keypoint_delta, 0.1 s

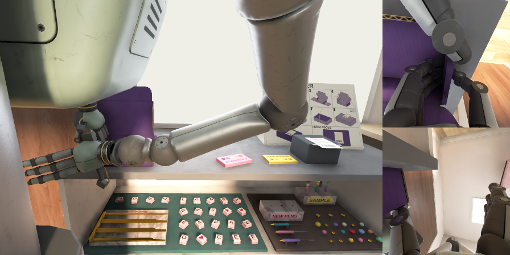R -352 246 516, -95 21 23, -22 5 -97, 126, tips 0 -88 138, 23 87 140, 0 86 141, -23 87 141. L -330 282 666, -2 99 14, -100 -1 -9, 9, tips 0 14 144, 23 -12 146, 0 -12 145, -23 -13 146. Base. Camera 1029, 1 28 96, 100 -4 0

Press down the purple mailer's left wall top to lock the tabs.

R501507502499509492502495501t500501501i500500500m500500500r500500499 L500499501495500499505500500t500503500i500497500m500497500r500497500 B500500500
